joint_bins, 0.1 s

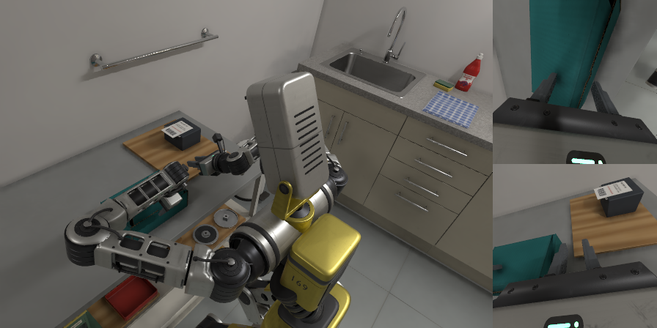R joints 98 38 -105 129 -154 82 100, 492 -93 907, 87 7 -48, 6 -100 -2, 28. L joints 98 37 -97 119 -113 83 -3, 455 109 864, 46 2 -89, -89 -3 -46, 67. Torso joints 285. Base. Camera -185 549 1676, 45 -64 -63, -75 -65 13

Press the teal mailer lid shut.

128 128 128 128 128 128 128 65 126 128 127 128 126 127 129 154 128 128 128 128
